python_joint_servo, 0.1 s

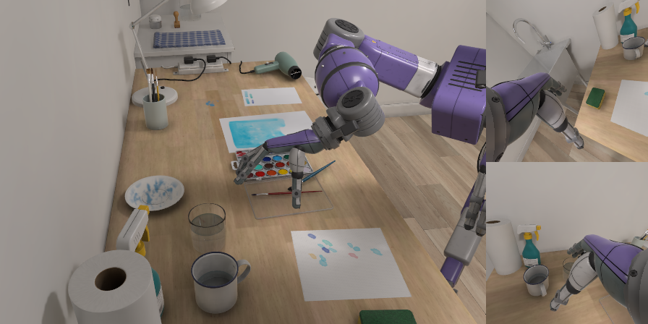R joints 0 115 40 116 51 -84 134, 580 -410 944, 54 -5 -84, 20 -96 18, 96, tips 15 -12 123, 21 106 124, 4 106 125, -13 107 122. L joints 153 12 -81 104 80 -99 90, 479 -73 1003, 0 0 -100, -100 0 0, 96, tips 15 12 123, 21 -106 124, 4 -106 125, -13 -107 122. Torso joints 243. Camera 1129 -53 1432, -67 -51 -54, -60 80 -1
right.servo_j([-0.003, 2.000, 0.704, 2.024, 0.898, -1.470, 2.336])
right.gripper.move(0.096)
right.move_thumb(0.015, -0.012, 0.123)
right.move_index(0.021, 0.106, 0.124)
right.move_middle(0.004, 0.106, 0.125)
right.move_ring(-0.013, 0.107, 0.122)
left.servo_j([2.666, 0.204, -1.410, 1.809, 1.404, -1.732, 1.577])
left.gripper.move(0.096)
left.move_thumb(0.015, 0.012, 0.123)
left.move_index(0.021, -0.106, 0.124)
left.move_middle(0.004, -0.106, 0.125)
left.move_ring(-0.013, -0.107, 0.122)
torso.move(0.243)

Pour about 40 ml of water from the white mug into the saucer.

right.servo_j([-0.116, 2.114, 0.731, 1.933, 0.919, -1.492, 2.544])
